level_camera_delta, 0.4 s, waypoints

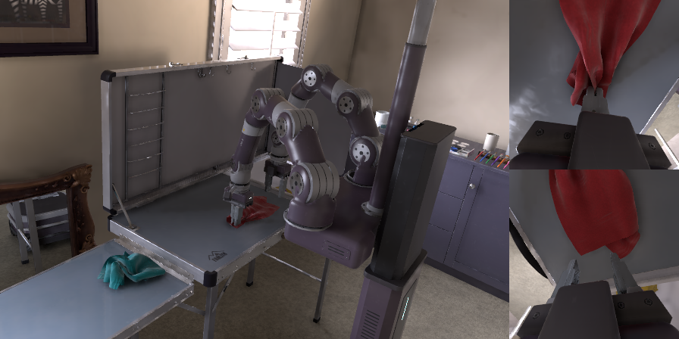R 159 731 1605, 1 100 0, -77 1 63, 56. L 18 777 1416, 1 100 -1, 82 -1 -57, 2. Base. Camera 1580, 4 37 93, 99 -11 0

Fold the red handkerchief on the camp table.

R506498496499493499500 L500503500500500500498 B500500500
